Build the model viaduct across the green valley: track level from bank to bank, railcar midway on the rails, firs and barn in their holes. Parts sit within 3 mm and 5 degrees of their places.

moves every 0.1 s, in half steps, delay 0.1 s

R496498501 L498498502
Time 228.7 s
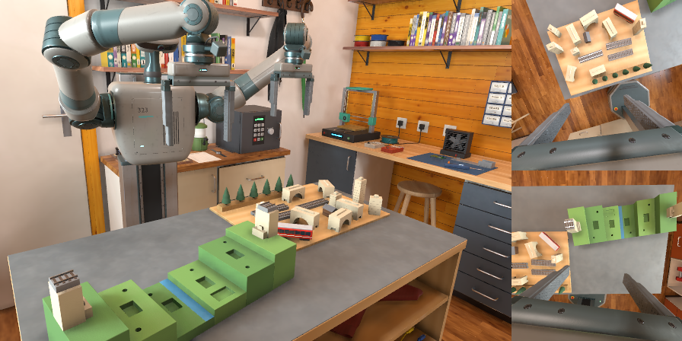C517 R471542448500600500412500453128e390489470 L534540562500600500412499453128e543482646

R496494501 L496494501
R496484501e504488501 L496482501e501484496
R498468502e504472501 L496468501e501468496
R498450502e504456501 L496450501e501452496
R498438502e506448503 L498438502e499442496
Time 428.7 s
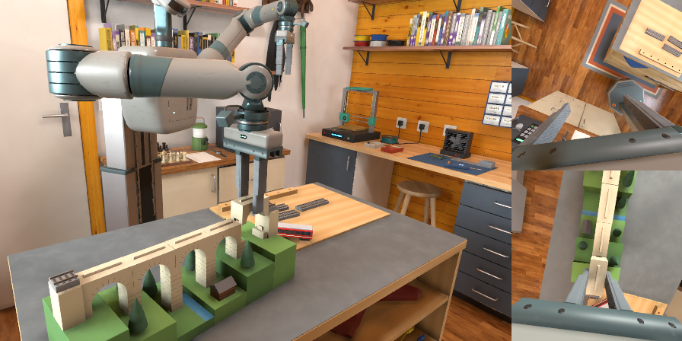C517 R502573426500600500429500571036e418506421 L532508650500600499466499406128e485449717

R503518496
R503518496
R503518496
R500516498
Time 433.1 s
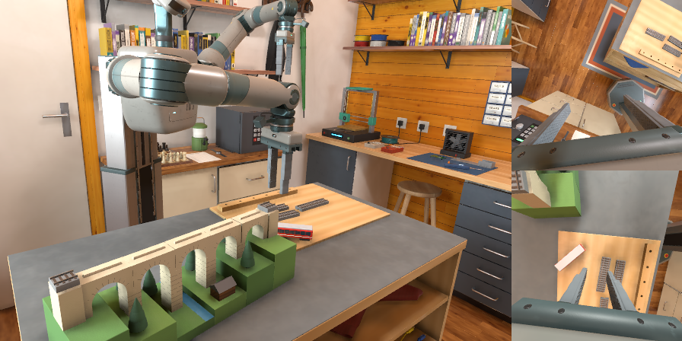C517 R522586492500600500444500583047e456508435 L532508650500600499466499406128e485449717

R517600553
R512592534502504498500
R508572517
R503552506
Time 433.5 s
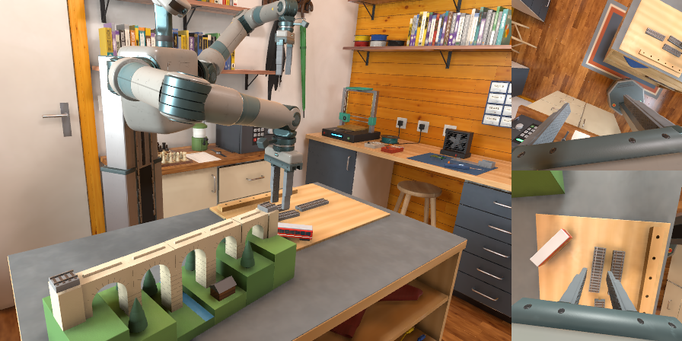C517 R525602501500600500446500584047e465517440 L532508650500600499466499406128e485449717

R504530503
hold
hold
hold
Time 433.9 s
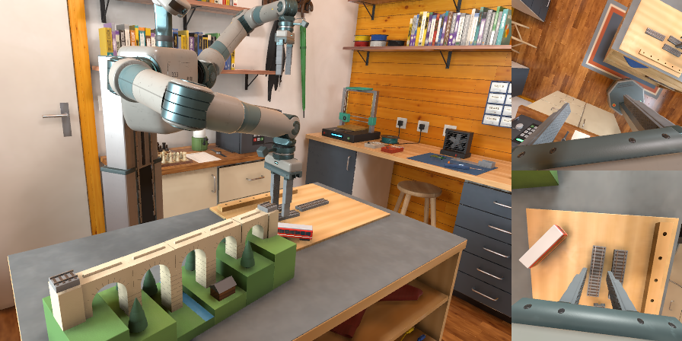C517 R525607502500600500447500585047e466521442 L532508650500600499466499406128e485449717

hold
R503514494500498500496
R505526495498498500500
R505534495
R505530497
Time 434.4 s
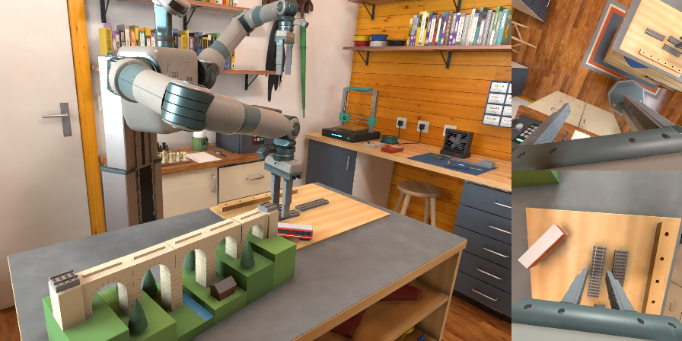C517 R525608502500600500446500584043e466522442 L532508650500600499466499406128e485449717

R503522496
hold
hold
R500506498500500500460
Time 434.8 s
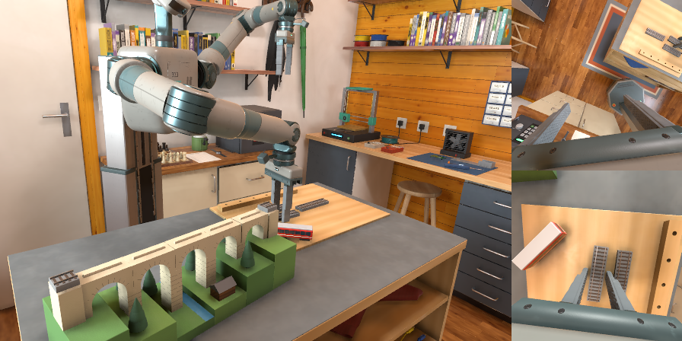C517 R525612501500600499446501584043e467524443 L532508650500600499466499406128e485449717

R500506498500500500460
R503506496500500500469
hold
R503504496
R501492496e509486505
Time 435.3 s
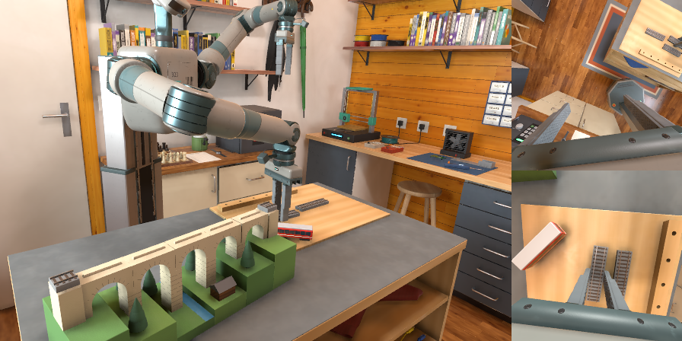C517 R525612502500600500446500584031e467524443 L532508650500600499466499406128e485449717

R499474492e506472501
R492444483
R482418467500498500500
R469406443
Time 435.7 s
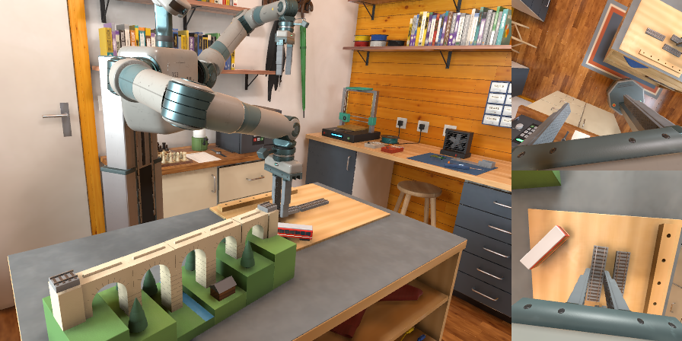C517 R525606500501600499446501584031e466521442 L532508650500600499466499406128e485449717

R456406423500496502500
R448416406502496502500
R443426397502494502500
R438438389e403460455
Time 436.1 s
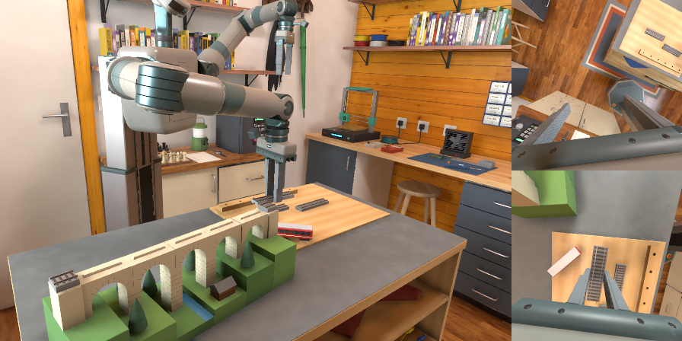C517 R517590488501600500444501583031e454512434 L532508650500600499466499406128e485449717

R437446386500494502500
R435452384
R433458384500494500500
R431462382500494500500
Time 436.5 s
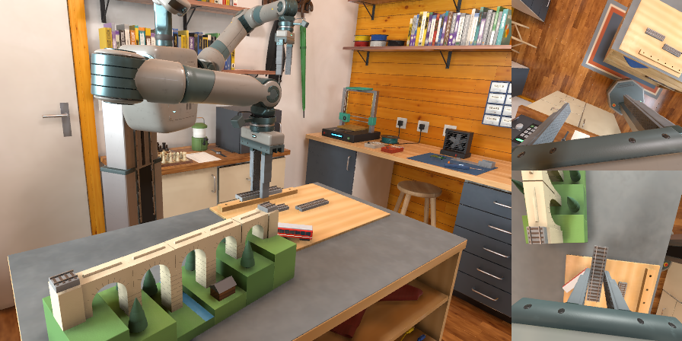C517 R506580469500600500441500581031e436507426 L532508650500600499466499406128e485448717

R432468378
R432472378500494502500
R432474378500494502500
R432478378
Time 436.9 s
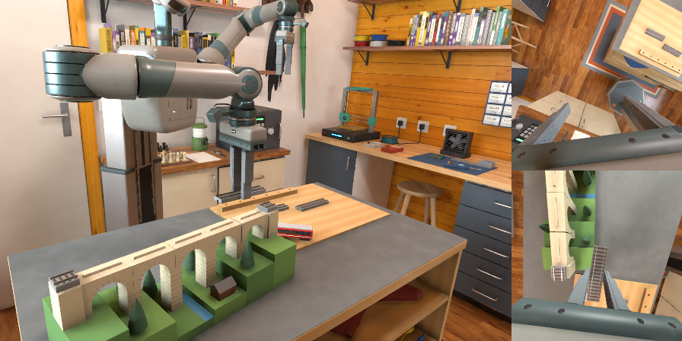C517 R495574449501600500439500579031e416506421 L532508650500600499466499406128e485448717

R430480375498494502500
R430484375
R430486375498494500500
R430490375500494500500
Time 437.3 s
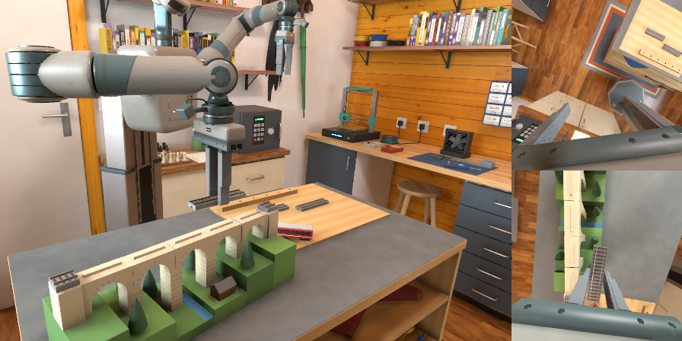C517 R483570429500600500436500577031e400507420 L532508650500600499466499406128e485448717

R430492375500494500500
R430494373500494502500
R430498373
R430500375498494502500
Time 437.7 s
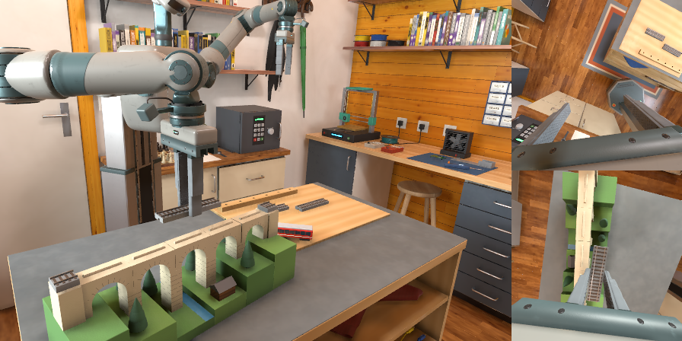C517 R470568408500600501433500575031e389508421 L532508650500600499466499406128e485448717

R430502375498494500500
R432502380498494500500
R435504386
R447512402498496500500
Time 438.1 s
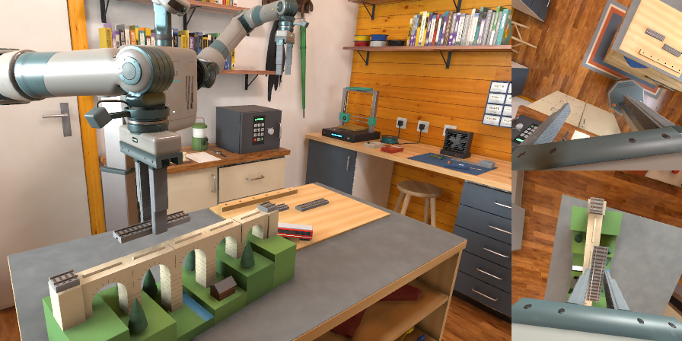C517 R458568388500600501431500572031e383509422 L532508650500600499466499406128e486449717

R460520422
R475526448
R488528470
R496522487
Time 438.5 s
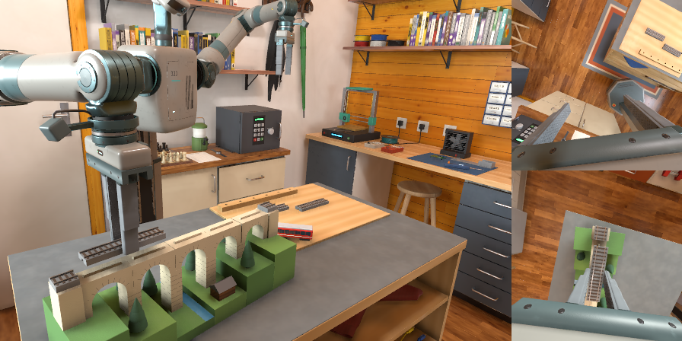C517 R451571376500600500430500571031e382509422 L532508650500600499466499406128e486449718

hold
hold
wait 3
R503504496
hold
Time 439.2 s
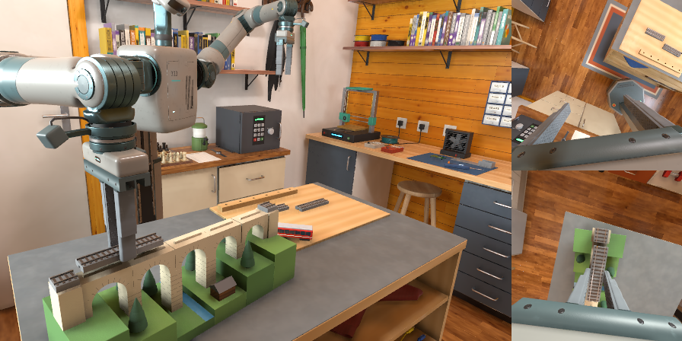C517 R451573376500600500430500571031e382509422 L532508650500600499466499406128e486449717

hold
R503506494
R501506492500498502500
R501508492
R501508490
R499510490
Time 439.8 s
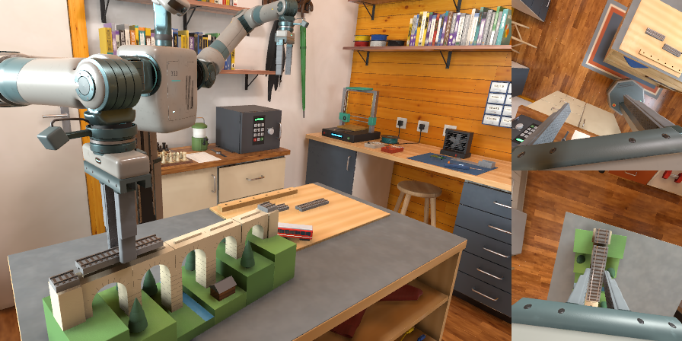C517 R451573375500600500429500571031e383510422 L532508650500600499466499406128e486449717

R497512490
R495512489
R497514492
R499514494
